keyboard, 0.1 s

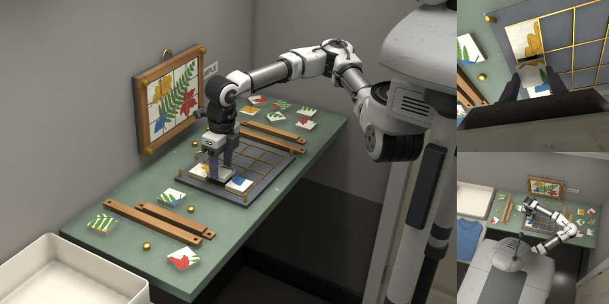R -6 773 1164, 0 100 0, 53 0 85, 53. Base. Camera 827, 1 53 85, 100 -2 0

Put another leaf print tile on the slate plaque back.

> f4 x10
